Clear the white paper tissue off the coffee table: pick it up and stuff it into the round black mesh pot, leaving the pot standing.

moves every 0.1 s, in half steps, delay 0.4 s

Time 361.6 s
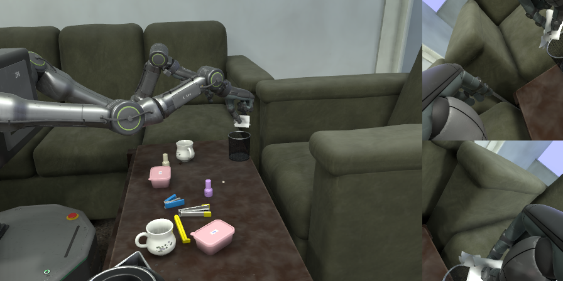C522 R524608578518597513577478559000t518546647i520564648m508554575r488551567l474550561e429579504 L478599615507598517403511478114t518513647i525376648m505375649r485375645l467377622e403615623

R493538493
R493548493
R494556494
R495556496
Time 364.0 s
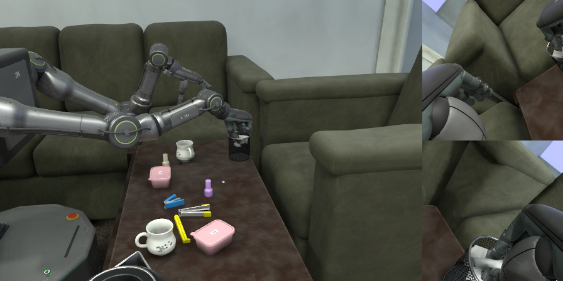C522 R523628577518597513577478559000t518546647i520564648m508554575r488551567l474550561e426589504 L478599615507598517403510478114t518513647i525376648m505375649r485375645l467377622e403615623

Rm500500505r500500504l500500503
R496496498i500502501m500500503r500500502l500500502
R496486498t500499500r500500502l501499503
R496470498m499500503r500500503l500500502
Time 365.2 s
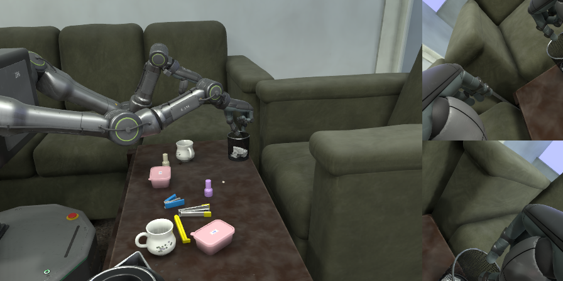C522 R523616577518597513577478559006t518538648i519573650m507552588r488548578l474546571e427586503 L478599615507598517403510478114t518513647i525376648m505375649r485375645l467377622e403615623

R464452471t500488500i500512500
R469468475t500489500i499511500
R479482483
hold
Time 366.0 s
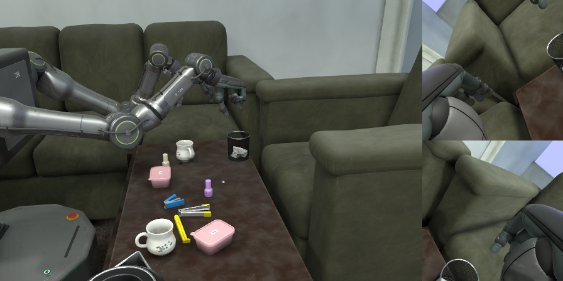C522 R515595571518597514577477559034t518520648i518591649m507552588r488548578l474546571e427588501 L478599615507598517403510478114t518513647i525376648m505375649r485375645l467377622e403615623

hold
hold
hold
hold
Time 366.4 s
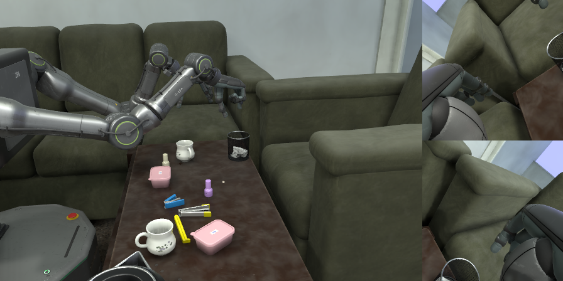C522 R515595571518597513577478559035t518519648i518592649m507552588r488548578l474546571e427588501 L478599615507598517403510478114t518513647i525376648m505375649r485375645l467377622e403615623

hold
hold
hold
hold
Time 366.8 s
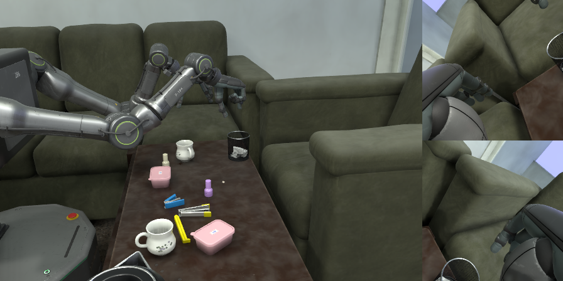C522 R515595571518597513577478559035t518519648i518592649m507552588r488548578l474546571e427588501 L478599615507598517403511478114t518513647i525376648m505375649r485375645l467377622e403615623

hold
hold
hold
hold
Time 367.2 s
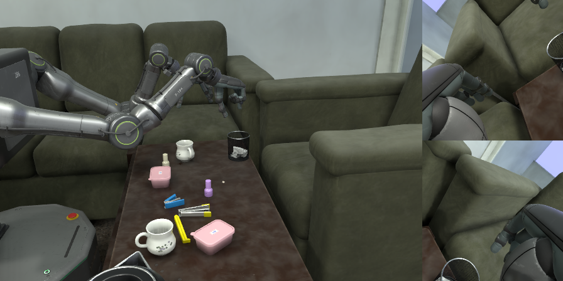C522 R515595571518597513577478559035t518519648i518592649m507552588r488548578l474546571e427588501 L478599615507598517403511478114t518513647i525376648m505375649r485375645l467377622e403615623

hold
hold
hold
hold
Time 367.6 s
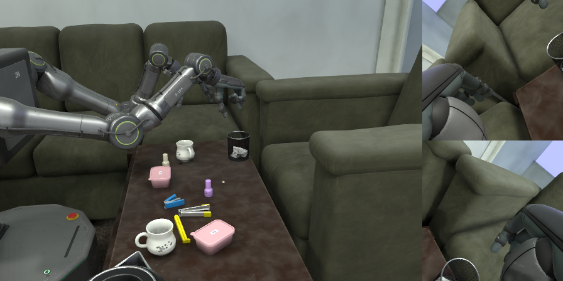C522 R515595571518597513577478559035t518519648i518592649m507552588r488548578l474546571e427588501 L478599615507598517403511478114t518513647i525376648m505375649r485375645l467377622e403615623

done
